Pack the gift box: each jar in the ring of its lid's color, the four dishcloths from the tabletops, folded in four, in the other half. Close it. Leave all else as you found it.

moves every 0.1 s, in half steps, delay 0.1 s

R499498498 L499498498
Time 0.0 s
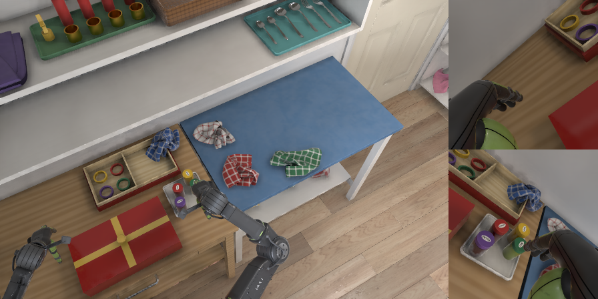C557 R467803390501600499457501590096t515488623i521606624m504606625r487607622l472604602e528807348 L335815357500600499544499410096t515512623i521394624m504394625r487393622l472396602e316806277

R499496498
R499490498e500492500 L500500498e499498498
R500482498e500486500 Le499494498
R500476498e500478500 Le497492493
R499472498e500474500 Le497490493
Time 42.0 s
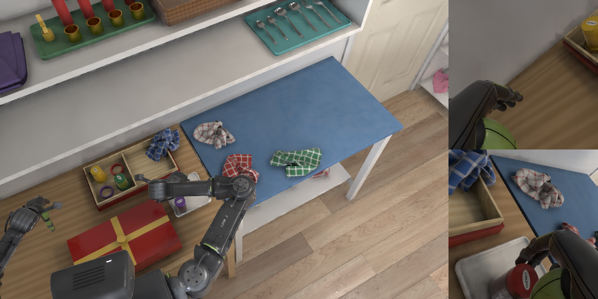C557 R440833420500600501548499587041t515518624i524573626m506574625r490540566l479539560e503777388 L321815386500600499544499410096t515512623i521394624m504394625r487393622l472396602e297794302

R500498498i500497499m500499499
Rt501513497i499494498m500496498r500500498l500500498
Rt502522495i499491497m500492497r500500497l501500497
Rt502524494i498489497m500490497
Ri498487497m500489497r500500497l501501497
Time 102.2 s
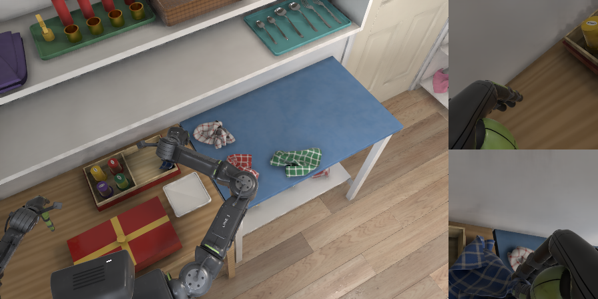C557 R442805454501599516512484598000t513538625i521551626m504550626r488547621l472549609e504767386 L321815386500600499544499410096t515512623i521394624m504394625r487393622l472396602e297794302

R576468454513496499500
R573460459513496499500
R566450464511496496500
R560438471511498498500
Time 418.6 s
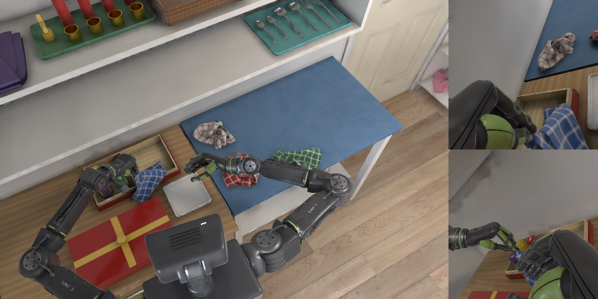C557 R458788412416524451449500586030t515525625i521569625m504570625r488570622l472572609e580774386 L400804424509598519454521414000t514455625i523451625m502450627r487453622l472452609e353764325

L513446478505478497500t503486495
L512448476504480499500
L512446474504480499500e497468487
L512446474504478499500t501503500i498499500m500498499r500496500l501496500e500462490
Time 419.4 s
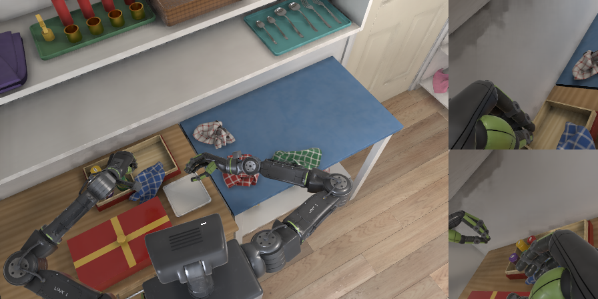C557 R458788412416524451449500586030t515525625i521569625m504570625r488570622l472572609e580774386 L405779415504595530487530406000t514456624i521448626m504450625r487449622l473448609e351751320

L510446474496484499500t501497499
L508446473494486501500
L508446473492484500500
L508448473490484500500i500502499
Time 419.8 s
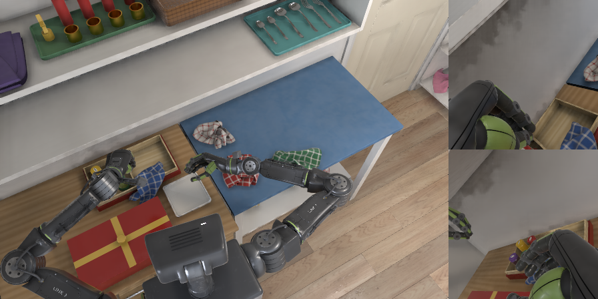C557 R458788412416524451449500586030t515525625i521569625m504570625r488570622l472572609e580774386 L407768410500596529500529404000t513456624i521449626m504450625r487449622l473447609e353744320

L506448473490484500500t501498499e520454503
L506446475492484500500e519454498
L504446474492484500500
L502446474492486500500
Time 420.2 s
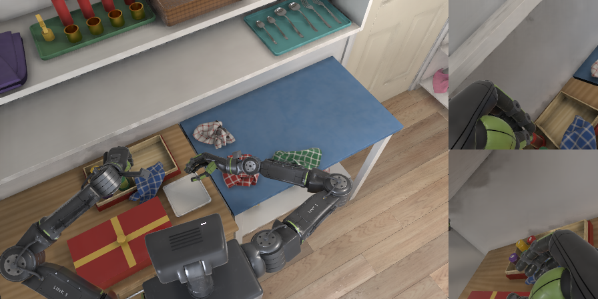C557 R458788412416524451449500586030t515525625i521569625m504570625r488570622l472572609e580774386 L409757404498597522512522403000t513456624i522449625m504450625r487449622l473447609e357735320

L498446475492486498500
L493446476490486498500t501498499
L489446477490488498500i500501500
L487448478492490498500
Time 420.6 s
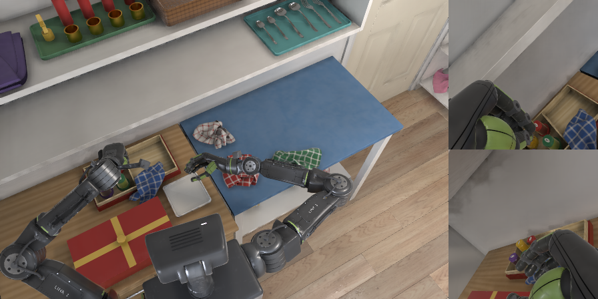C557 R458788412416524451449500586030t515525625i521569625m504570625r488570622l472572609e580774386 L409746399497599515523516404000t513456623i522449625m504450625r487449622l473447609e361728320

L485450478492490498500
L484456480492490498500
L487466485494494499500
L492476490496496501500
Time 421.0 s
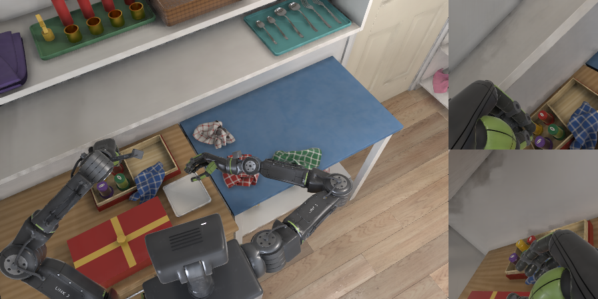C557 R458788412416524451449500586030t515525625i521569625m504570625r488570622l472572609e580774386 L406736395498600509530509405000t514456623i522448626m504450625r487449622l473447609e364723319

L496488493e507488496
hold
hold
hold
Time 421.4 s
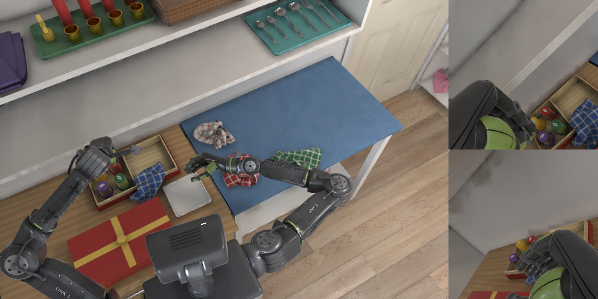C557 R458788412416524451449500586030t515525625i521569625m504570625r488570622l472572609e580774386 L405733394497600507532508405000t514456623i522448626m504450625r487449622l473447609e365720318

hold
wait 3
L495514495500504498500t500501500i500499500m500499500r500498500l499498500
L491534496500508498500t500511501i501490502m500491501r500491500l498490501
L486554497502512500500t500523501i502479502m499480501r500480500l499485501
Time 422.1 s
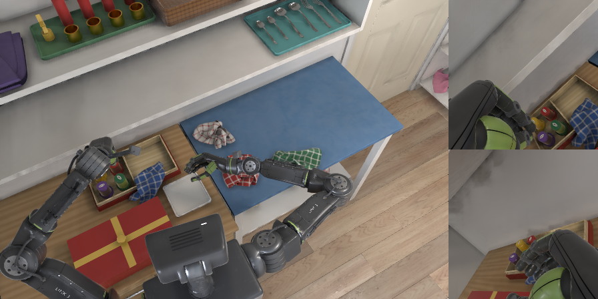C557 R458788412416524451449500586030t515525625i521569625m504570625r488570622l472572609e580774386 L405734394498600507531508405000t514456623i522448626m504450625r487449622l473447609e364721318

L484566496504518501500t500525500i500475501m500478500r501483500l500483500
L485574494502520500500t500517500i499485499r501490499l501486499
L483574494502520500500t501507500i498494498r500492500l501491499e464548477
L483574494502520500500l501494500e467548476
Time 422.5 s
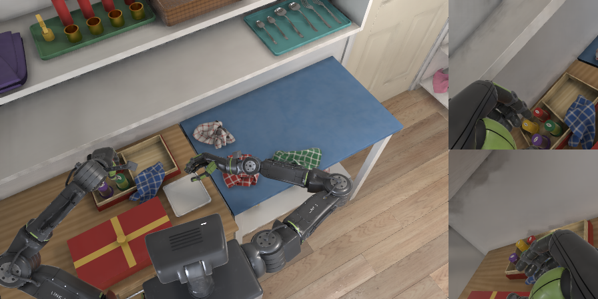C557 R458788412416524451449500586030t515525625i521569625m504570625r488570622l472572609e580774386 L402748394498600509519509402039t514480624i523425627m503428626r488430622l472429610e357731315

L484574496502520499500e469550476
L484576500502520499500r500499500l500499500
L482576506502522500500
L483576510502524500500t500499500i499501499
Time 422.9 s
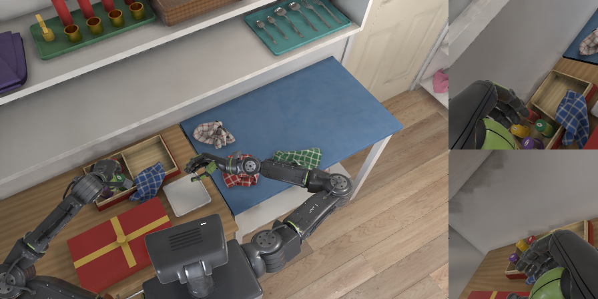C557 R458788412416524451449500586030t515525625i521569625m504570625r488570622l472572609e580774386 L399765394500599511504511401041t515482624i522425626m504426626r487425622l472423610e350742310

L483574512500526500500
L482572514500526500500
L482572516500526500500
L484574517500526500500e493536494
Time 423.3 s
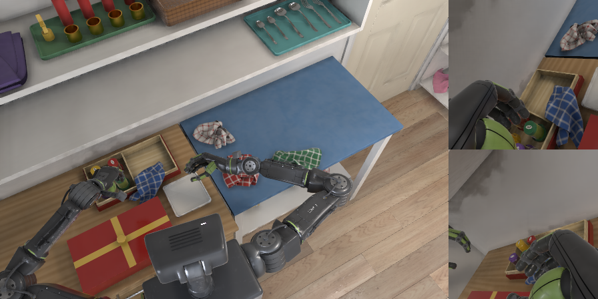C557 R458788412416524451449500586030t515525625i521569625m504570625r488570622l472572609e580774386 L395781397501599511485511402040t515481624i521426625m504426626r488425622l472423609e346753308

L484572517500526498500
L484568517502526499500
L484566515502524500500
L487556513500520500500
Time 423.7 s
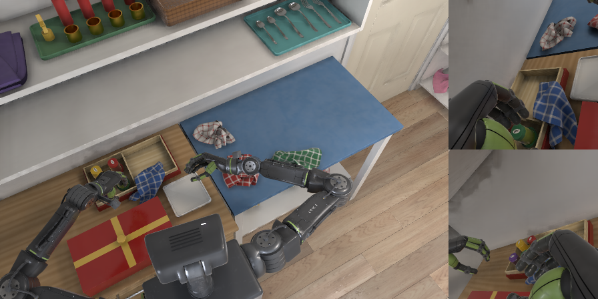C557 R458788412416524451449500586030t515525625i521569625m504570625r488570622l472572609e580774386 L391797401504599510466511406040t515481624i521426625m504426626r488425622l472423609e345761307

L489546510500518500500
L492532506500514500500
L495520503502508500500
L498510501
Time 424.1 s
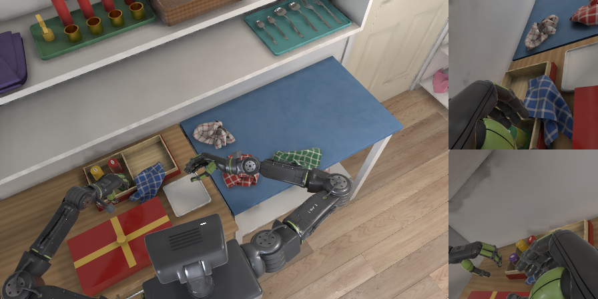C557 R458788412416524451449500586030t515525625i521569625m504570625r488570622l472572609e580774386 L389808404505599509454511412040t515481624i521426625m504426626r488425622l472423609e346767309

hold
hold
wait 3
L502496499
hold
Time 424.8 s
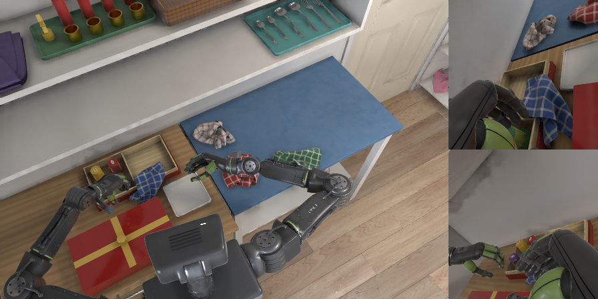C557 R458788412416524451449500586030t515525625i521569625m504570625r488570622l472572609e580774386 L388810404505599510453511412040t515481624i521426625m504426626r488425622l472423609e346768309

hold
hold
R493500503506502493500t500495500i500505501m500505501r500505500l501505500 L494488490497496497500t500505500i500495500m500495499r500495500l500495500
R484502507509502486500 L488478483496490493500
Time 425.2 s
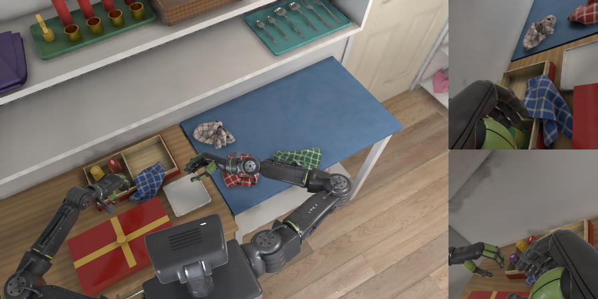C557 R458788412417525451449500586030t515524625i521569625m504570625r488570622l472572609e580774386 L389809404505599510453511412040t515481624i521426625m504426626r488425622l472423609e346768309

R477504511515504479500m500504500 L482468473494484488500m500496500
R472508514518506473500i500502500 L479464468493480486500
R469506518521506472500 L475460465493478484500
R469508519521506472500e461468534 L477460466493478484500e493484461
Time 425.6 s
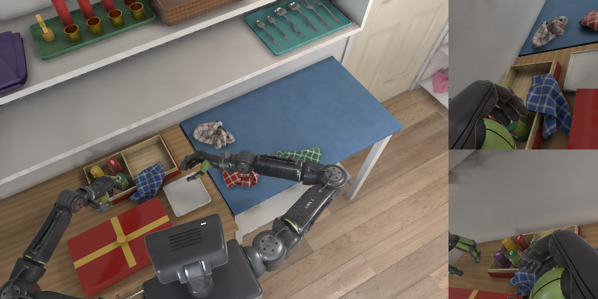C557 R453790416421544457452498588040t515520625i521574626m504574625r488575622l473576609e576768391 L385803398513599506466511407049t515485624i521421625m503421625r488420622l472418609e344766304

R469508518521506472500 L477460468491478486500e494480464
R468508515521508472500 L479460468491480486500
R464512514521508472500 L478464470493480484500
R460514511523506472500 L476466470493480484500
